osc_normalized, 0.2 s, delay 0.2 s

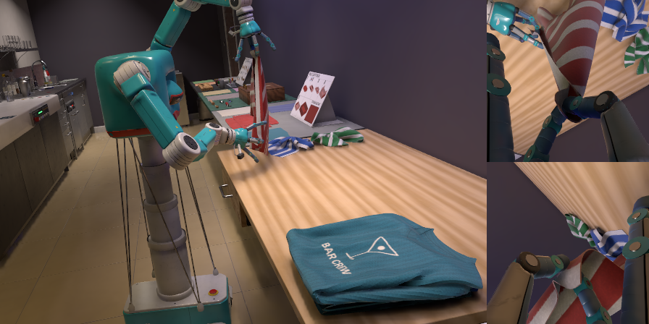R 455 -83 926, 88 36 -32, -38 93 0, 0, tips 0 -7 120, 81 0 120, 0 4 119, -76 0 122. L 476 0 1262, 19 -6 -98, -17 98 -9, 0, tips 0 3 118, 83 0 119, 0 -5 120, -75 0 122. Base. Camera 359 -1787 1357, 1 96 -29, 99 -4 -11

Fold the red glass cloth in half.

[0.000, 0.000, 0.000, 0.000, 0.000, 0.000, 1.00, 0.000, 0.000, 0.000, 0.000, 0.000, 0.000, 0.000, 0.000, 0.000, 0.000, 0.000, 0.000, 0.002, 0.000, -0.001, 0.000, 0.000, 0.000, 1.00, 0.000, 0.000, 0.000, 0.000, 0.000, 0.000, 0.000, 0.000, 0.000, 0.000, 0.000, 0.000, 0.010, 0.031, -0.166]
